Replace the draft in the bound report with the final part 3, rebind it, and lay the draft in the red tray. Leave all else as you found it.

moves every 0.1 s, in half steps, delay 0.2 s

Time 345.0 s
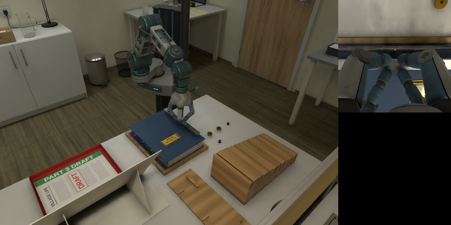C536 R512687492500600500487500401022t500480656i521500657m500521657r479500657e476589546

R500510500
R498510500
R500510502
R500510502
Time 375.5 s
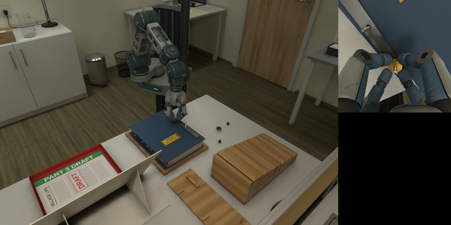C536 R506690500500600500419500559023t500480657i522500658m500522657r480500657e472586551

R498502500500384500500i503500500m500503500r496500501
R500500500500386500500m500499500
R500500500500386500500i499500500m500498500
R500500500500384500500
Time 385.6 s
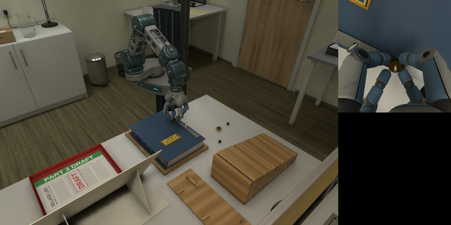C536 R506690500500600500465500594025t500478657i522500657m500522657r479500657e469591551

R498500500500584500500t500504500
R498500500500606500500i496500499m500497499r503500499
R500500500500614500500t500507496i487500494m500488494r511500494
R500500502500616500500t500512494i480500490m500480490r519500489
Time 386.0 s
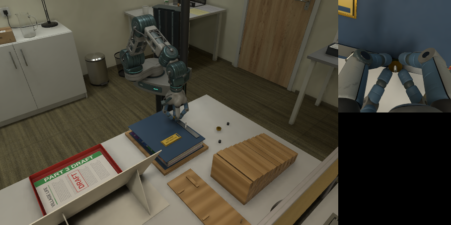C536 R506690500500600500496500600024t500480658i523500658m500523658r480500658e468591551

R500500502500616500500t500514492i478500488m500479489r522500487
R500498502500616500500t500513493i480500489m500481490r521500488
R500498502500614500500
R500498502500614500500r520500489
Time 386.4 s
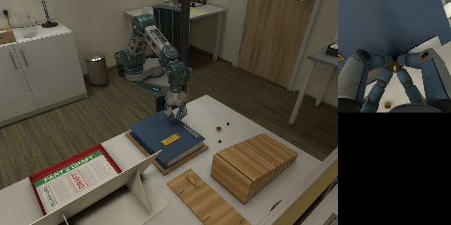C536 R506691500500600500571500570019t500481656i520500657m500519656r482500656e468591551

R500498502500616500500
R502498502500616500500
R502498502500614500500
R502498502500614500500
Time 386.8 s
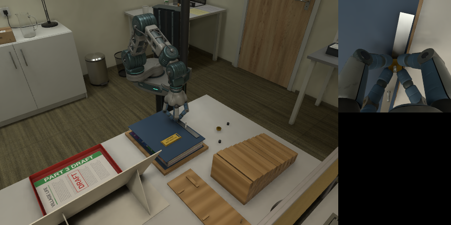C536 R506691500500600500600500495019t500482656i520500656m500519656r482500656e469590551

R502498502500616498500
R502498502500616498500e496502501
R504498499500614500500
R504498499500614500500
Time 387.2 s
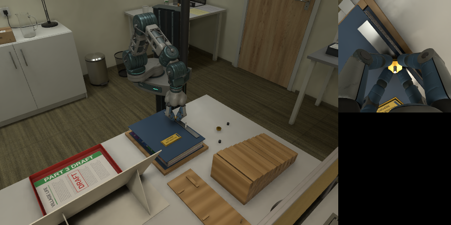C536 R506691500499600500563500422019t500482656i520500656m500519656r482500656e470589550

R504498499498616498500
R504498499498616498500
R504498499500616498500i481499490m499482491r521499488
R504498497500616500500
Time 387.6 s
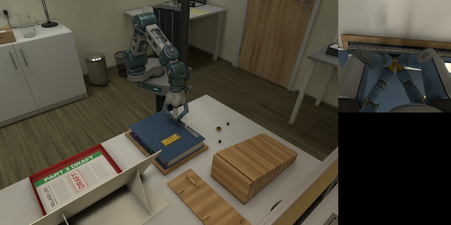C536 R506691500499600500485500401019t500482656i520500656m500519656r482500657e470589550

R502498498498614500500
R502498498498614500500
R502498498498616498500
R502498498498616498500i481499490m499481490r521499488
